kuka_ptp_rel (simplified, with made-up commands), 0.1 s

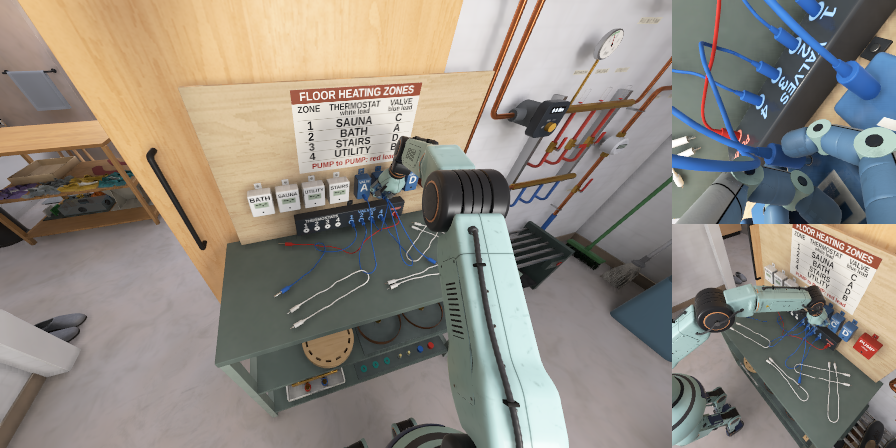R joints 19 45 54 14 52 -27, 703 -199 177, 40 2 -92, 92 4 40, 19, tips 0 28 100, 13 -1 132, -12 -1 132. Torso joints 277. Base. Camera 51 186 685, 72 -21 -66, -28 -96 0

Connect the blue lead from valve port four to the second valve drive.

PTP_REL {A1 -0.01, A2 0.03, A3 -0.05, A4 -0.01, A5 0.02, A6 0.02}
GRIP(4.6)
